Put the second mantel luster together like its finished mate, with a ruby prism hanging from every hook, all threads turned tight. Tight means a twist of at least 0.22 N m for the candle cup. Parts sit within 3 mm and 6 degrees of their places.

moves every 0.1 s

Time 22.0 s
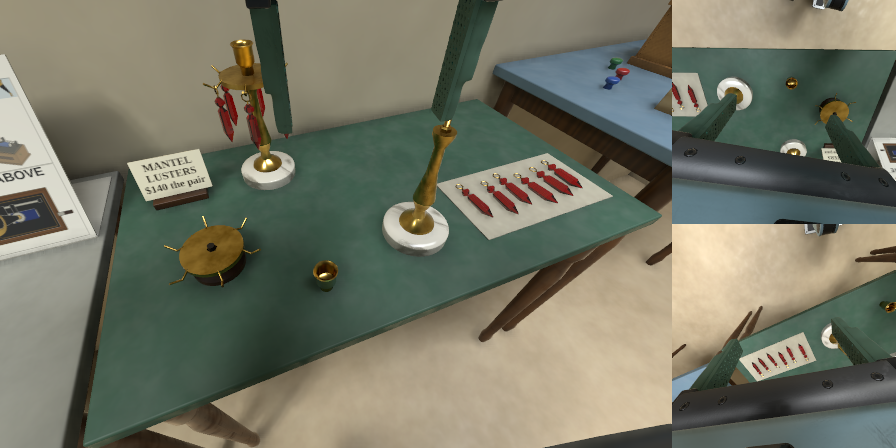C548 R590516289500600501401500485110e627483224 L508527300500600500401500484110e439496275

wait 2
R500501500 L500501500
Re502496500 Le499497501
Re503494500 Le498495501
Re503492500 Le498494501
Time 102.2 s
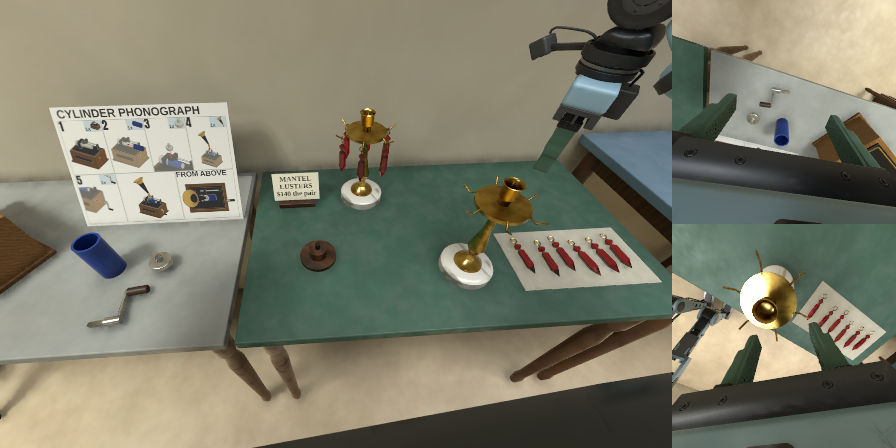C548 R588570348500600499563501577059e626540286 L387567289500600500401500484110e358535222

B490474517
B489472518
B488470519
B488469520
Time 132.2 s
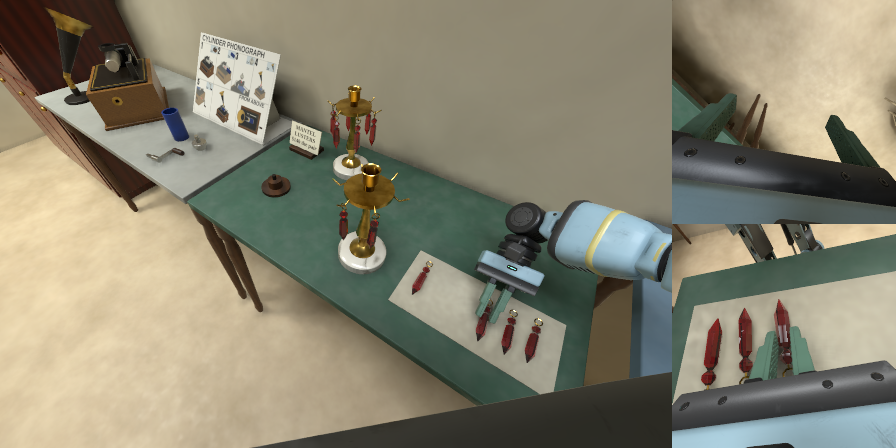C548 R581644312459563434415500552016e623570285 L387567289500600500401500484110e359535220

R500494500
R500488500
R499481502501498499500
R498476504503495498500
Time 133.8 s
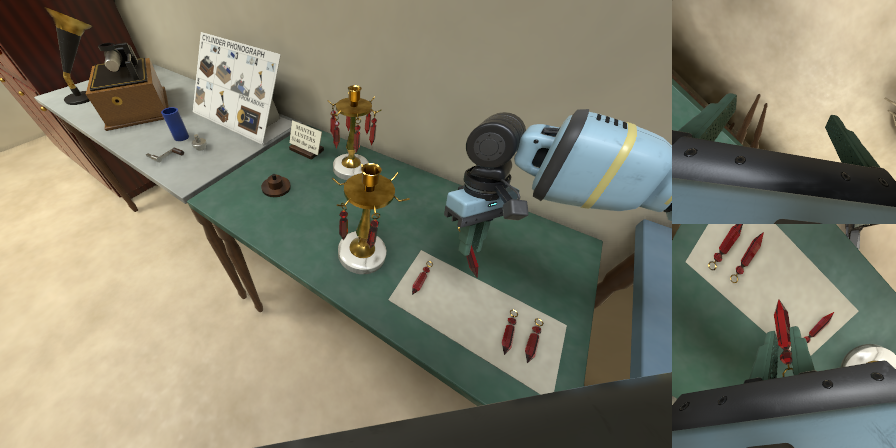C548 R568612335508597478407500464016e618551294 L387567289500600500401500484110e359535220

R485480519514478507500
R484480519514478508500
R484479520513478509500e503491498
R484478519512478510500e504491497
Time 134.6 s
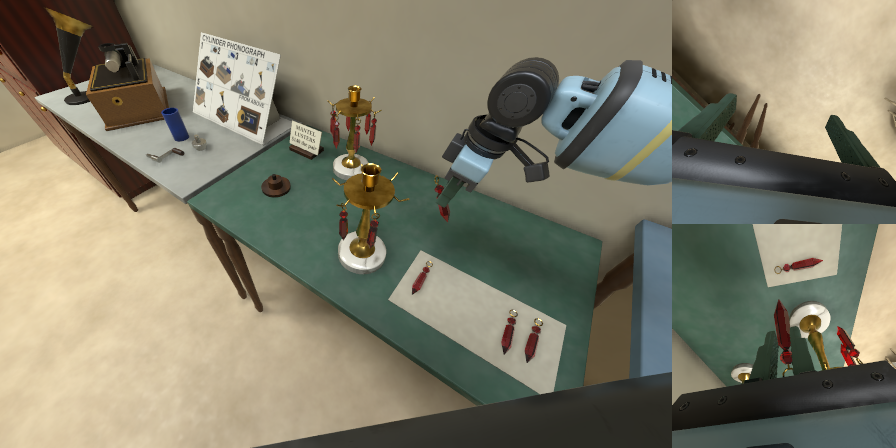C548 R553594352481598511449500414016e620547293 L387567289500600500401500484110e359535220

R490488508504488508500
R494493505503493505500
R498497502501497502500
hold
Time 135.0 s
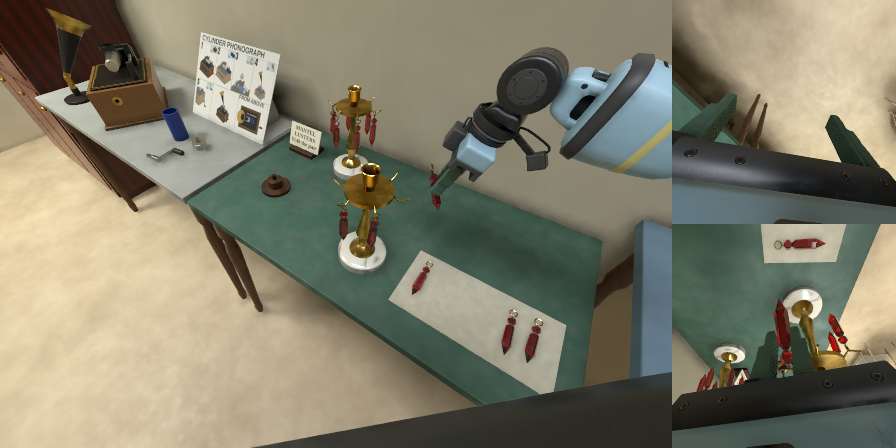C548 R551591354472595512460500408016e620547293 L387567289500600500401500484110e359535220

hold
R500500500500500500500
hold
R499502498
R497505496
R495509493500499500500
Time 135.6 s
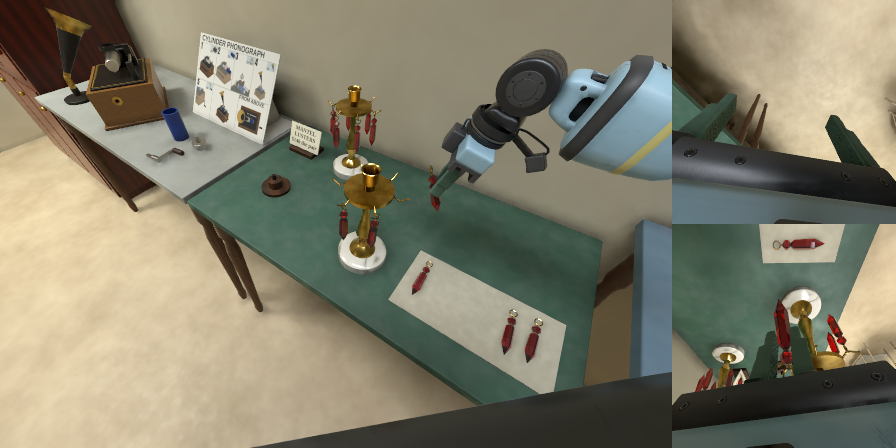C548 R550592354471595512461500408016e620547293 L387567289500600500401500484110e359535220

R492513490
R490516487499499499500
R489517486
R489516489499499500500
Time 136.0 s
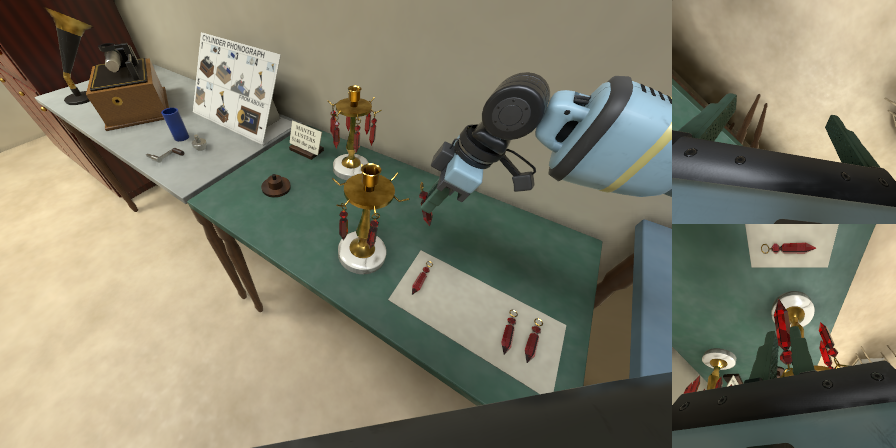C548 R546598349472595511462500408016e620550293 L387567289500600500401500484110e359535220

R490514493e498501502
R490511498500499500500e495501504
R491507501
R491506503501500502500
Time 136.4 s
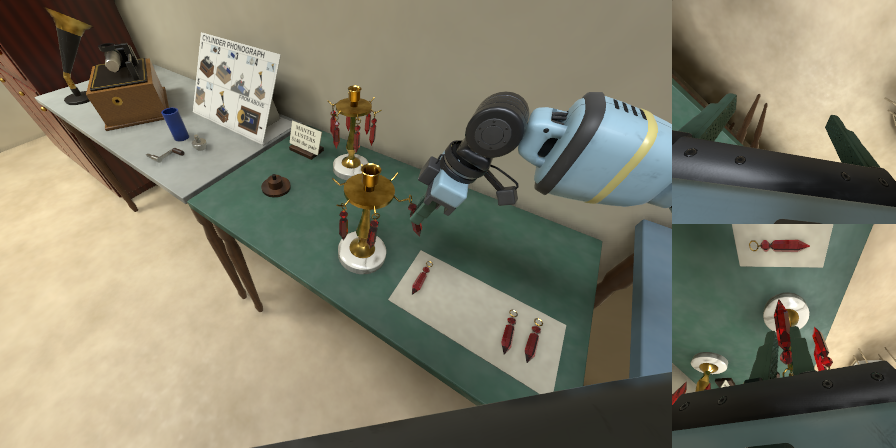C548 R542603347472595510463499407016e618551295 L387567289500600500401500484110e359535220

R491507504502500504500
R491506504503500507500
R491505504504500509500
R493504503504500509500
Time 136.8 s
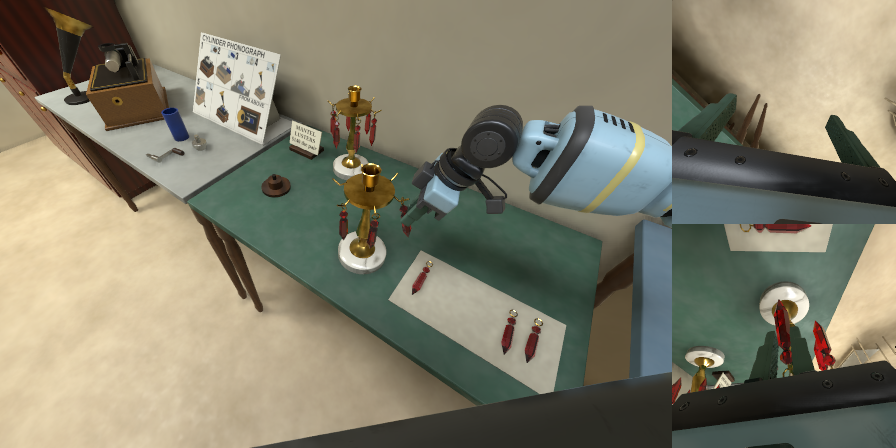C548 R537606349463592514463500407016e619554294 L387567289500600500401500484110e359535220

R494504502503500508500
R496503502502500506500
R497502501502500504500
R499500501
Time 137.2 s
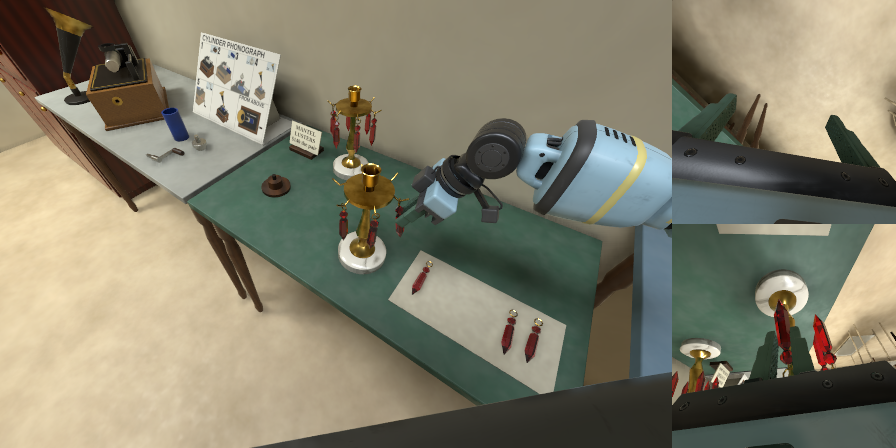C548 R535608350455587518463500407016e620557292 L387567289500600500401500484110e359535220

hold
hold
R500500500
R500500500500500500515
hold
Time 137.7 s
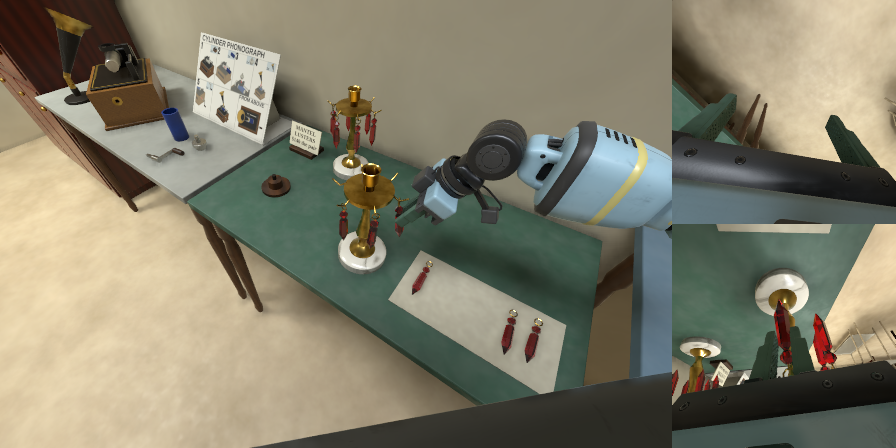C548 R535608350455587518463500407016e621557292 L387567289500600500401500484110e359535220

hold
hold
hold
R502498499
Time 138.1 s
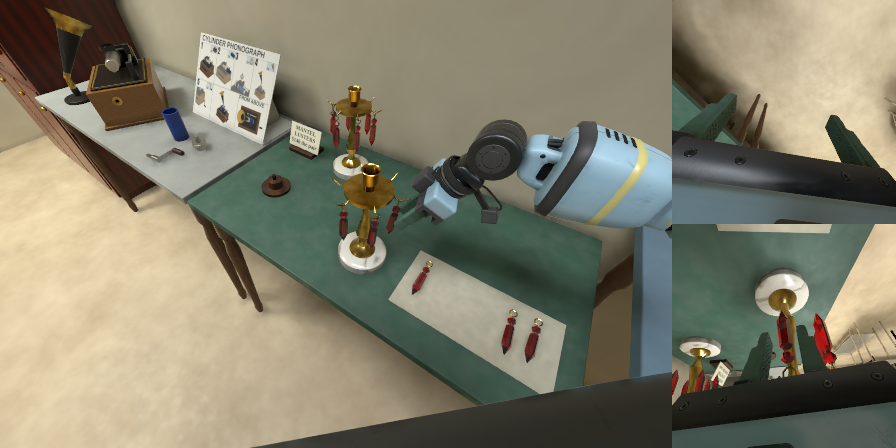C548 R535608350454587518463500407031e621557292 L387567289500600500401500484110e359535220

R505496498
R510492496
R514489494500500500503
R513485491499502499500
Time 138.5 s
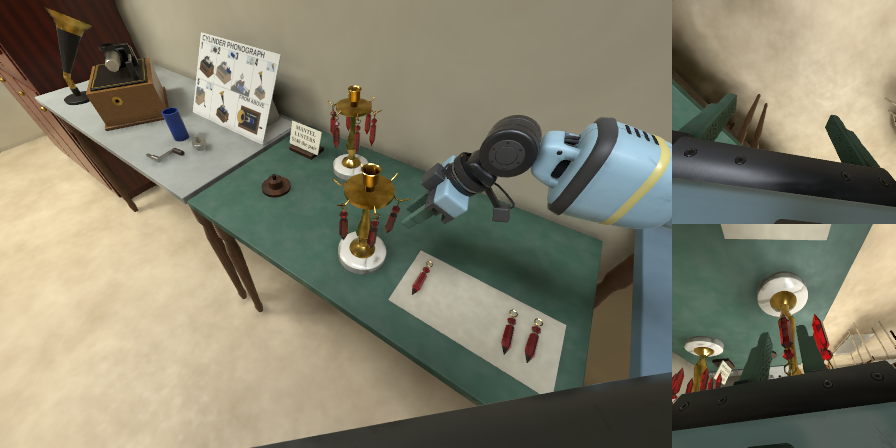C548 R540604348455587518463500407034e624555289 L387567289500600500401500484110e359535220

R509482490499505498518
R501481489498509496500
R493481488497513494522
R487479487496515493500
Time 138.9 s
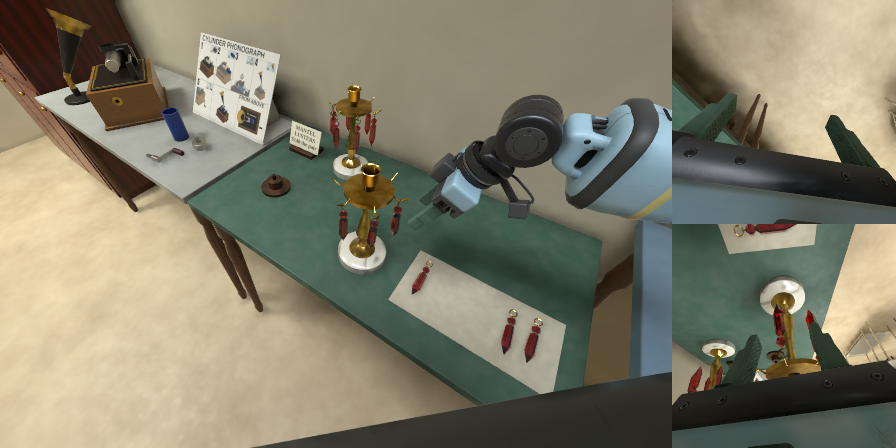C548 R540596343462590521451500413066e625551289 L387567289500600500401500484110e359535220

R485479486495516493522e484484517
R484479487495517494500
R484480489495518494523
R484482493494518494500
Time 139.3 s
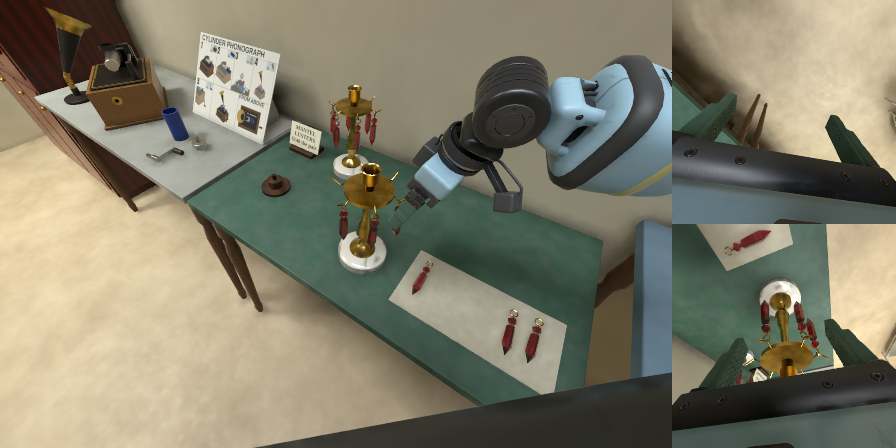C548 R533586337477595523430500428102e617544296 L387567289500600500401500484110e359535220

R485485498493517494508
R486488504493517495500
R486491510493517496500
R487494516492517496500
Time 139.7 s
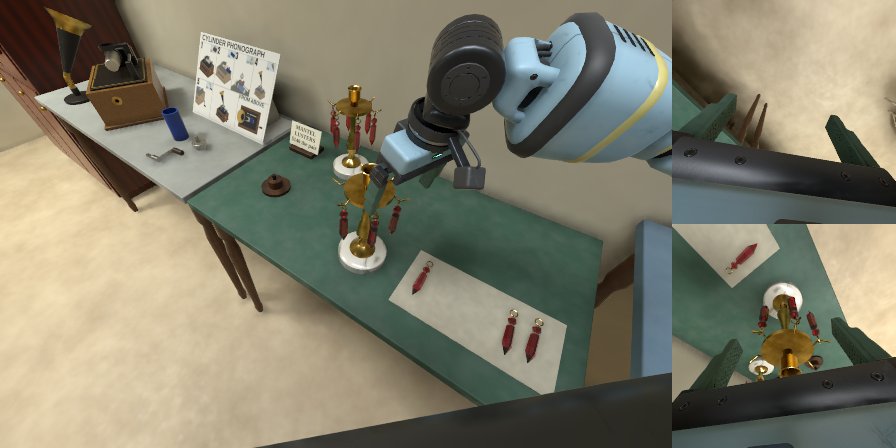C548 R527581339490598517414500449110e604540304 L387567289500600500401500484110e359534220

R488496521492517496500
R488498526493517497500
R488499527493517498500e467492511
R490500525493515498500
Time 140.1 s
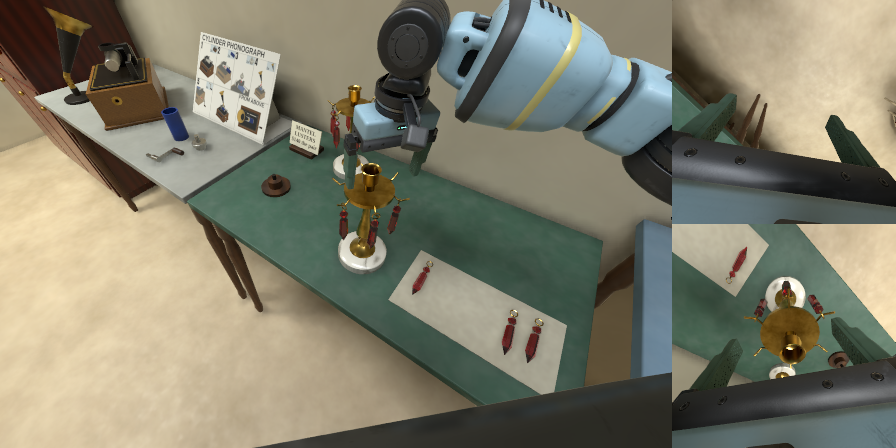C548 R522580349498600506404500473110e590537309 L387567289500600500401500484110e359535220

R492500521494512499500
R494501515497509499500
R496500509498505500500
R498500504499502500500
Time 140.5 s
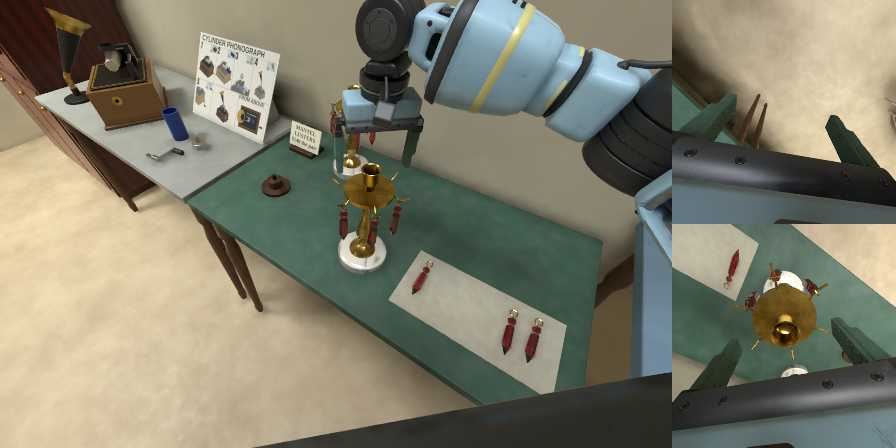C548 R519580356500600500401500487110e581536312 L387567289500600500401500484110e359535220

hold
hold
hold
hold
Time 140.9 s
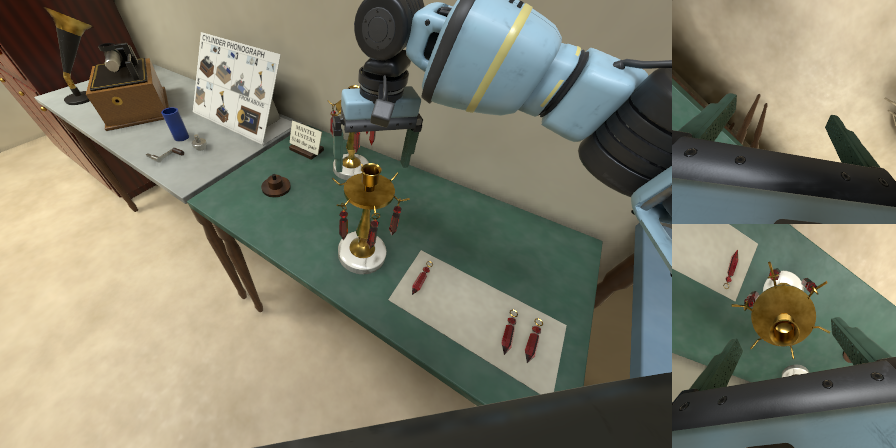C548 R519580356500600500401500488110e580537312 L387567289500600500401500484110e359535220

R500504500
R500509500
R501516500
R501522500
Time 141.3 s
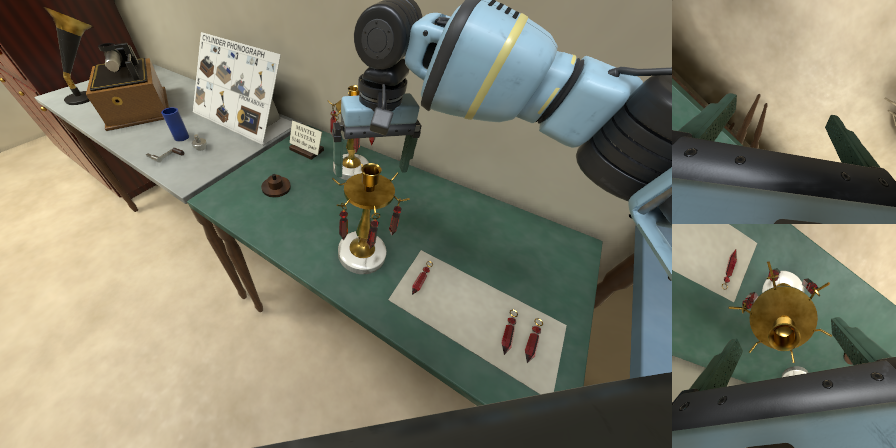C548 R519584356500600500401500488110e581539312 L387567289500600500401500484110e359535220

R500524500501500500500
R500523500
R500516501
R500511500500500500480
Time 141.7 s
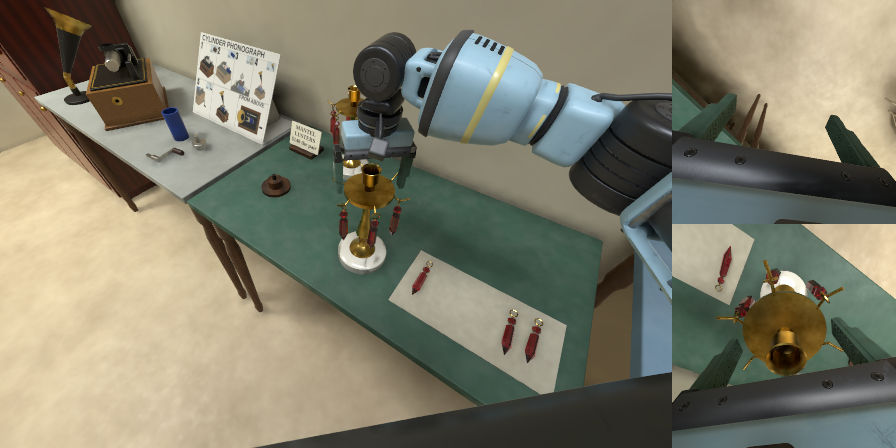C548 R519593356500600500401500488110e582544312 L387567289500600500401500484110e359535220

R499505500
R500502500
hold
hold
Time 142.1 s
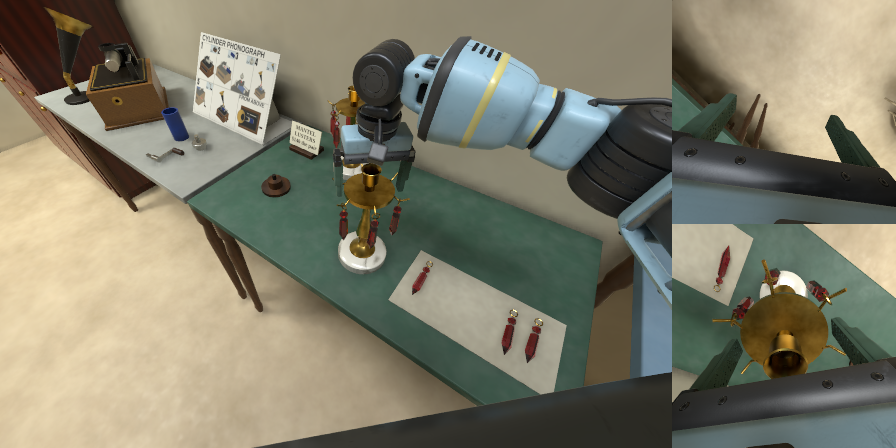C548 R519594356500600500401500488110e582544312 L387567289500600500401500484110e359535220

hold
hold
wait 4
R500500500500498500500
R500500500500494500500
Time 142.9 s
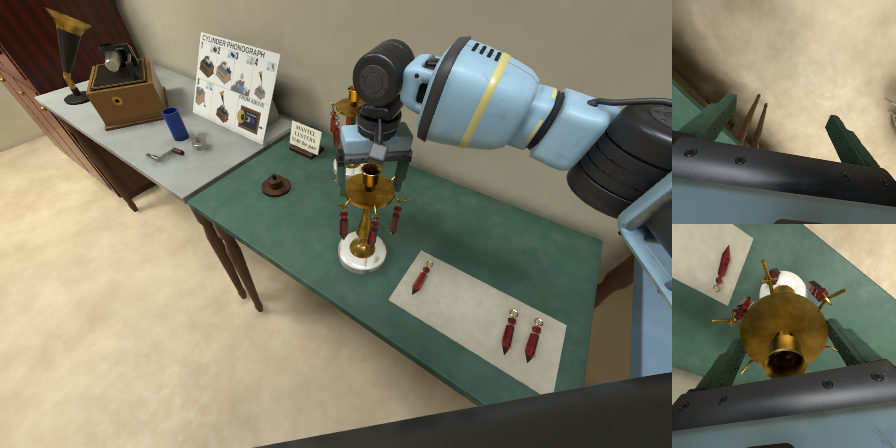C548 R519594356500600500401500486099e582544312 L387567289500600500401500484110e359535220

R500500500500488500500
R500500500500482500500
R500500500500476500500e500496500
R500500500500470500500
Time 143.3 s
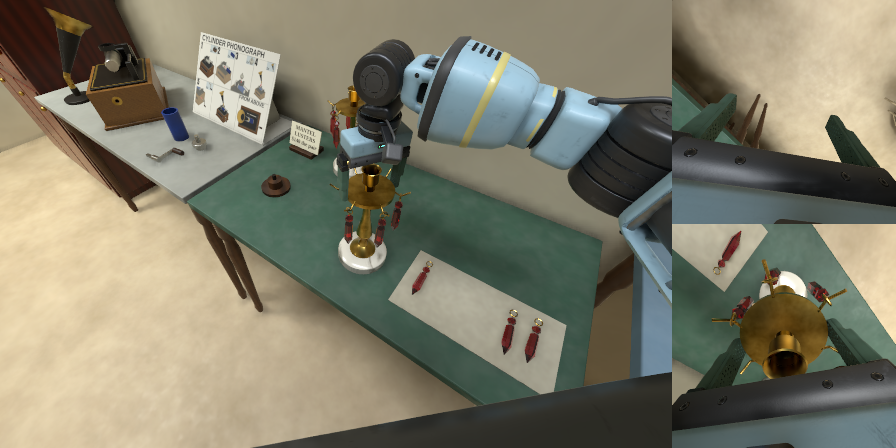C548 R519595357500600500409500458100e582544312 L387567289500600500401500484110e359535220

R500499500501465500500
R500499500501461499500
R500499500500459499500
R500499500501459499500e500497500
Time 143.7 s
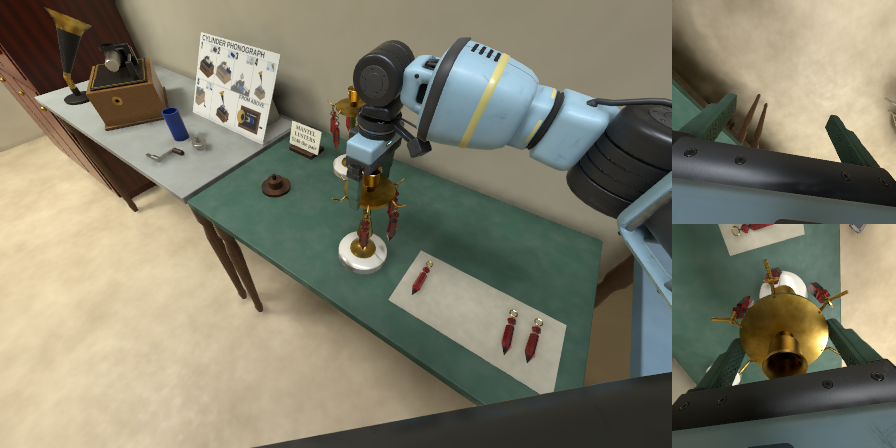C548 R519595356500600500441500419100e582545312 L387567289500600500401500484110e359535220

R499499500501460500500
R500498500500460500500
R500498500500459500500
R499498500501459500500e500497500
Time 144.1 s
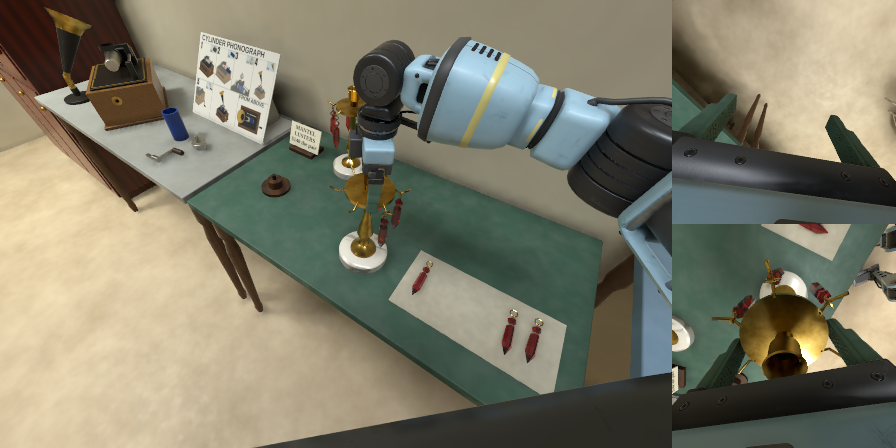C548 R519595356500600499505499400099e582544312 L387567289500600500401500484110e359535220

R499498499501460500500
R500498500501460500500
R500498501501460500500
R500498501501460500500e500497500
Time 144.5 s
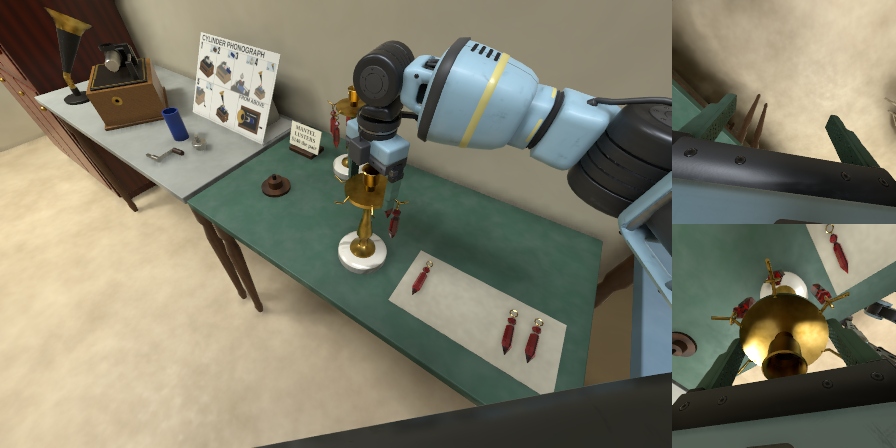C548 R519595356500600499561499421099e581544312 L387567289500600500401500484110e359535220

R499498500500460500500
R500498500501460500500
R500498501502460501500
R500498499500461500500
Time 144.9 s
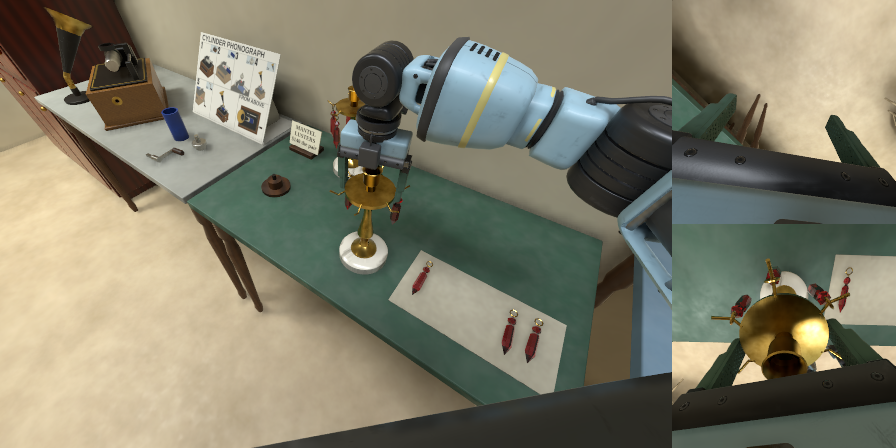C548 R519595356500600500595500470099e581544312 L387567289500600500401500484110e359535220

R499497500500464501500e500496500
R499497501501468501500
R500497500501475500500
R499497501501481501500
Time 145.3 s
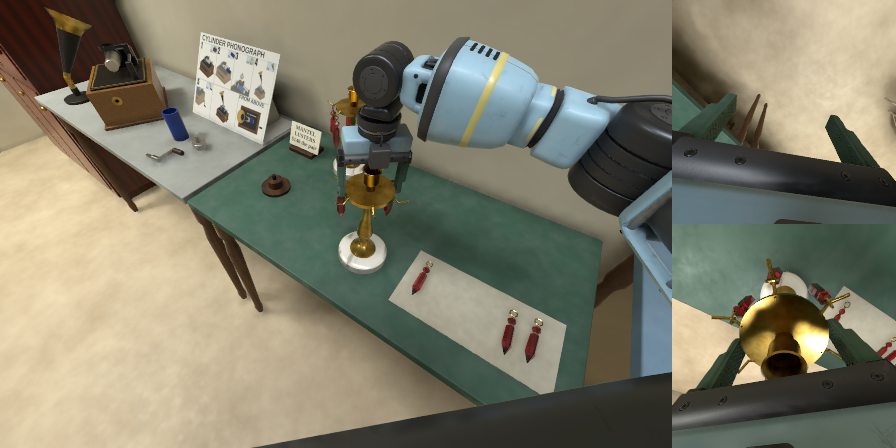C548 R519595356501600499599500514099e581544312 L387567289500600500401500484110e359535220

R499497499500487500500
R499497500500492500500
hold
hold
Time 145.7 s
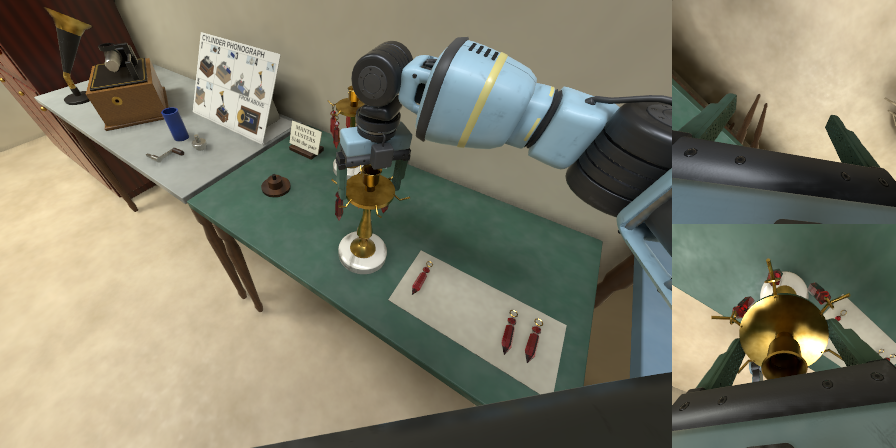C548 R519595356501600499597500524099e581544312 L387567289500600500401500484110e359535220

hold
hold
hold
R500497499501500500511
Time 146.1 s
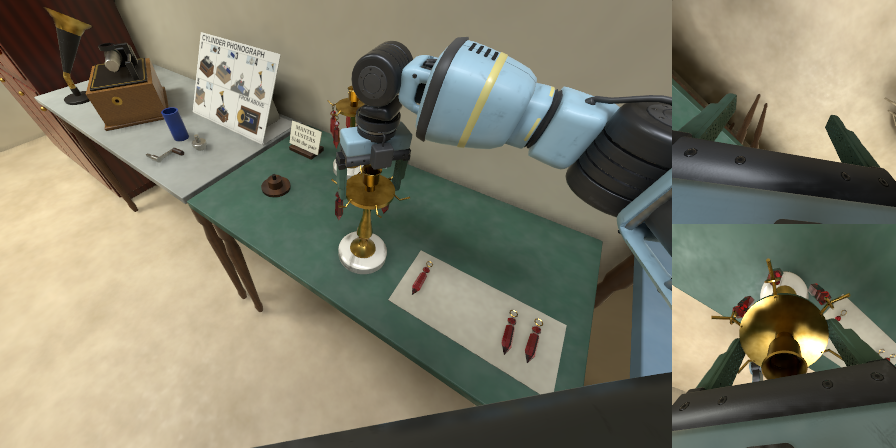C548 R519595356501600499597500524099e581544312 L387567289500600500401500484110e359535220

hold
hold
hold
R500499500
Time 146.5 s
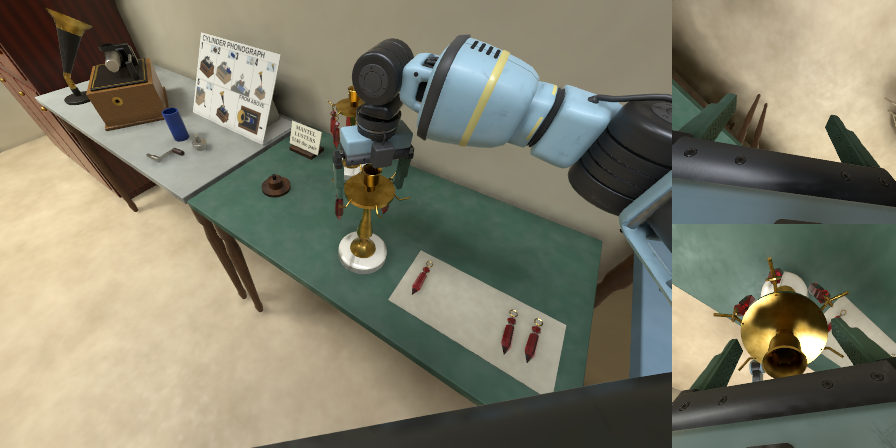C548 R519594356500600500597500524110e581543312 L387567289500600500401500484110e359535220

R500493500
R500484500
R500477499500502500500
R499477494501509500494
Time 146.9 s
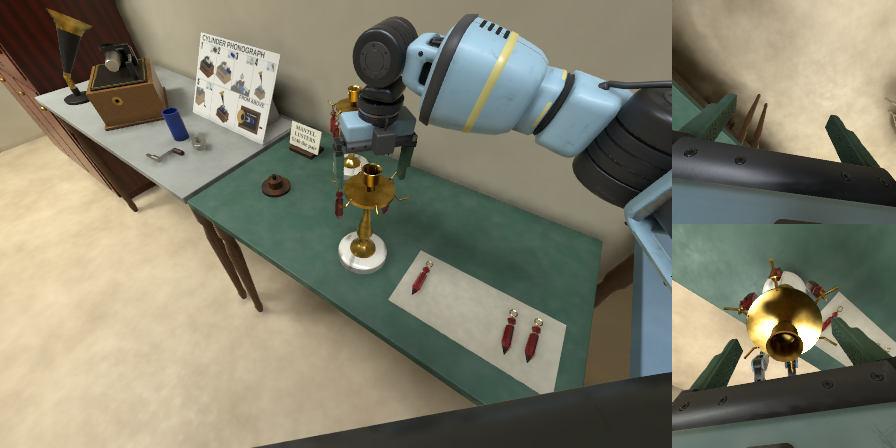C548 R519587356500600500598500521110e581541312 L387567289500600500401500484110e359535220

R497483488504518501500e509489498
R497492484506526501486e510492498
R497497481507531500500e508494498
R496499479507533499479
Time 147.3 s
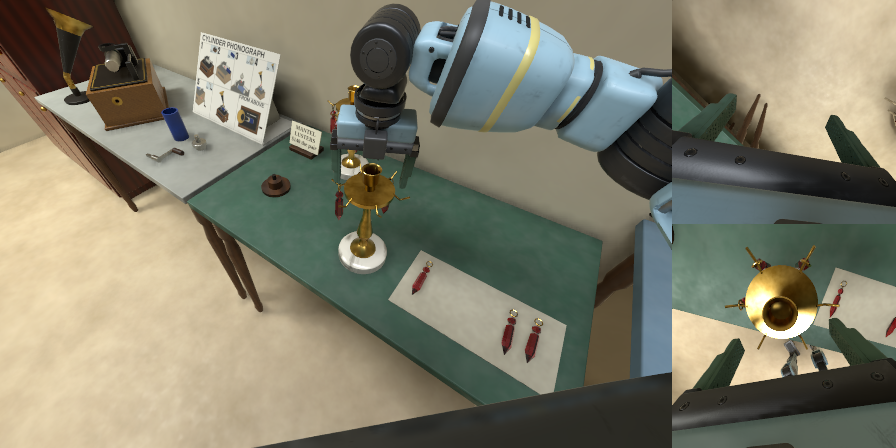C548 R517583350501600508599500487105e585537311 L387567289500600500401500484110e359535220

R496501478507534498500
R497500479506535497491
R498500479506535496500
R498500478506534495493e486491502
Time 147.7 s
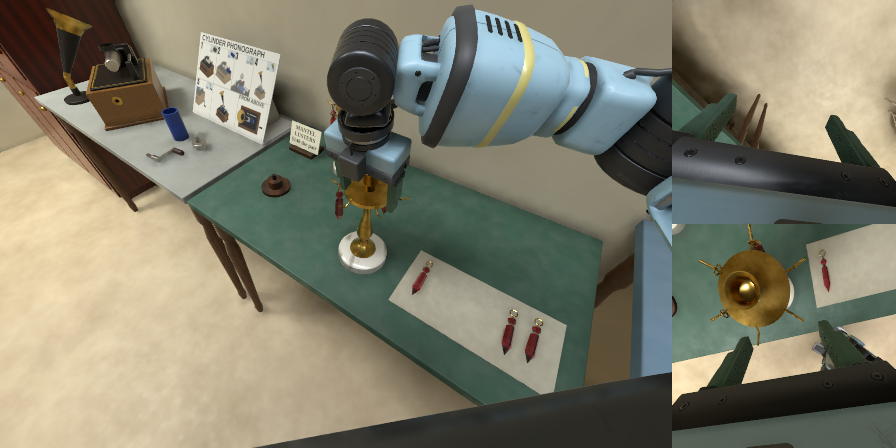C548 R516583339514598516575500434075e583536311 L387567289500600500401500484110e359535220

R497500477505534495500e483481501
R497500476504534494493e481468498
R498500476503535493500e478469497
R498499476502535493492e477476497
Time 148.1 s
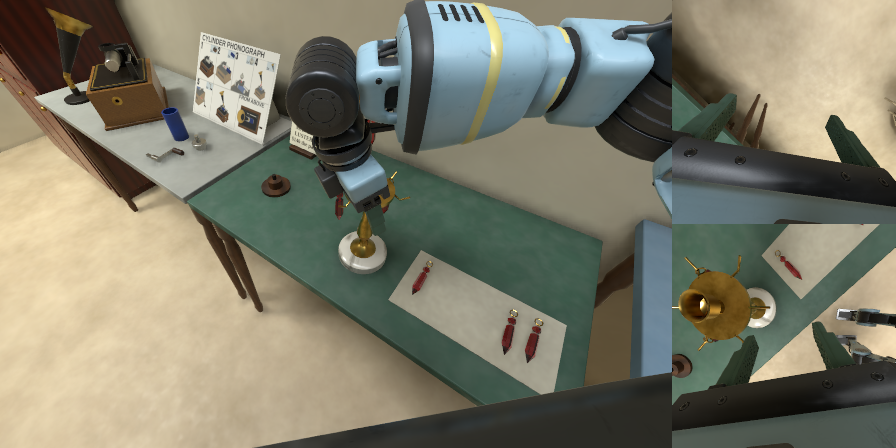C548 R515583330529595512539500408067e575524311 L387567289500600500401500484110e359535220

R498500475501535493500e476479497
R498499474501535492493e478484497
R497499474500534492500e479483495 Le501499499
R497500474498534493493e483488496
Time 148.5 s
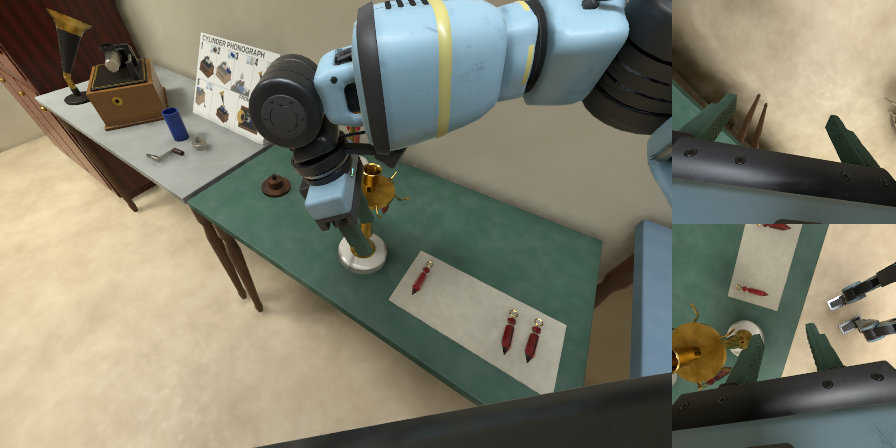C548 R514583319542591495487500401052e565516309 L387567289500600500401500484110e359534220

R497500474497534493500e489498499
R498502474497533493492e495503501
R500506475496531494500e503507502
R503509477496530495494e510506502
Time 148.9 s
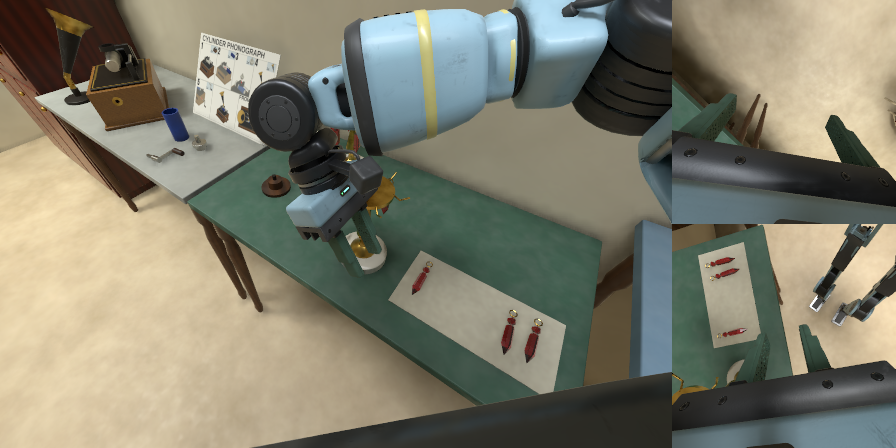C548 R513584306541585466437500423031e563516309 L387567289500600500401500484110e359534220

R506515478495529495500
R509517480495527496500
R512523481495525497500
R516527482496523498500
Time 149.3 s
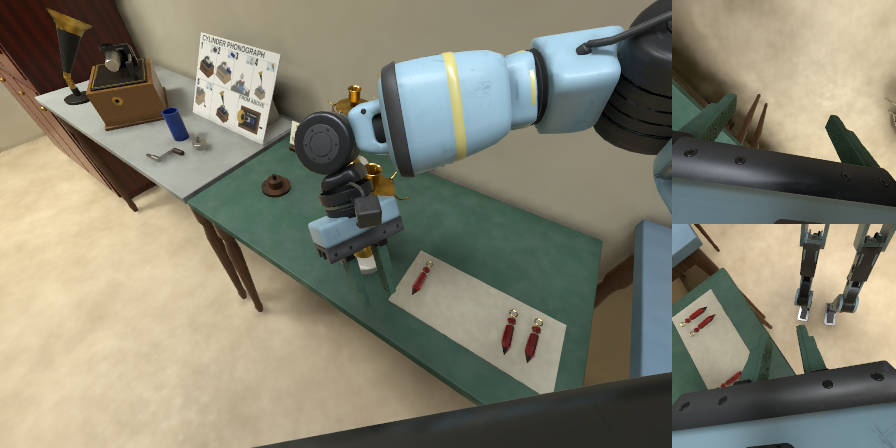C548 R517592298530580448413500450031e571522310 L387567289500600500401500484110e359534220

R519531484496521498500e531515500
R522535486495520499500e531519499
R524538487495519499500e535521497
R526540489496518499500e535523495
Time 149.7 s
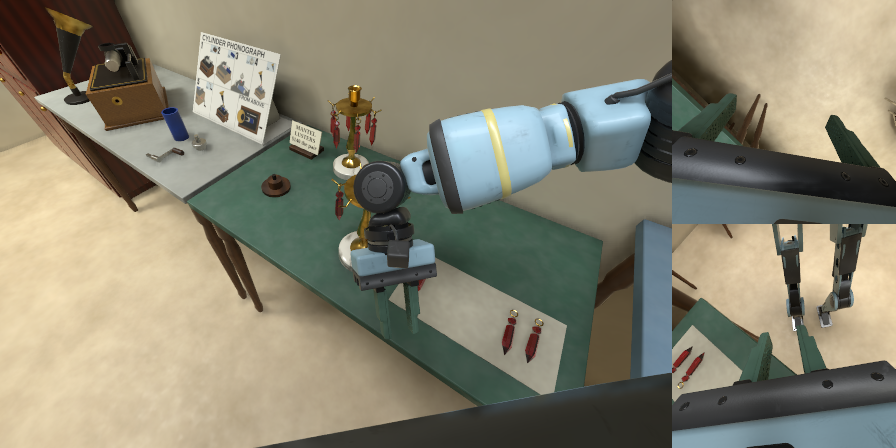C548 R528609291512575435402500483031e585530310 L387567289500600500401500484110e359534220

R526539492497517500500e537529492
R525535498497517500500e537532489
R523532504496516500500
R521527512496515501500
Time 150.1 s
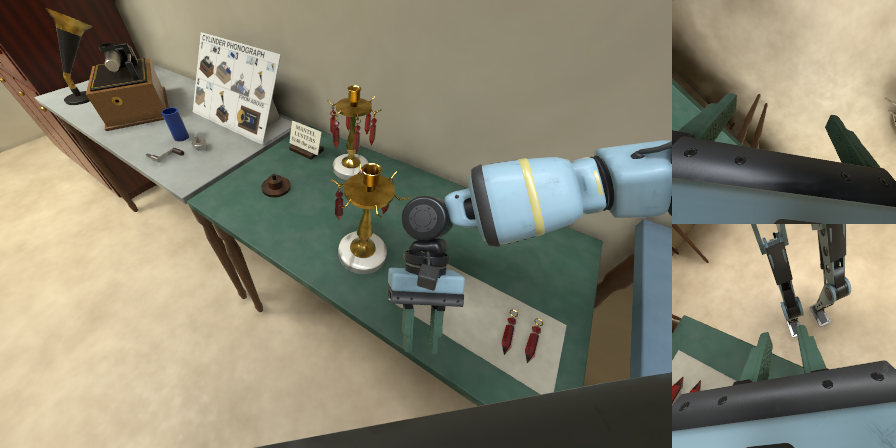C548 R538625291494571430400500508031e601543306 L387567289500600500401500484110e359534220

R519522519497515501500
R517518526498515500500e518520489
R515514532497514500500
R513509538497513501500
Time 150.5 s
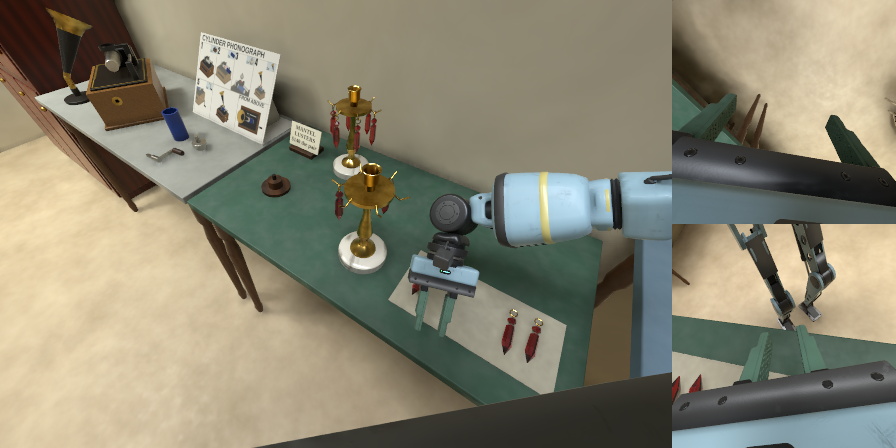C548 R546632303478567429405500530031e608551301 L387567289500600500401500484110e359534220

R511505545498512501500
R509502550498512501500
R509500552497512501500
R508500550498511501500
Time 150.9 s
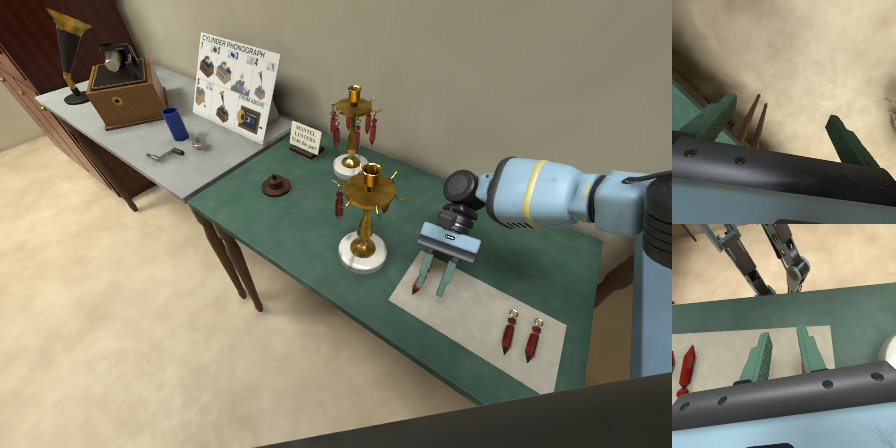C548 R551632325464564432412500547031e603557303 L387567289500600500401500484110e359534220

R507500546499510501500
R506500536499507501500
R504500523499505501500
R501500512
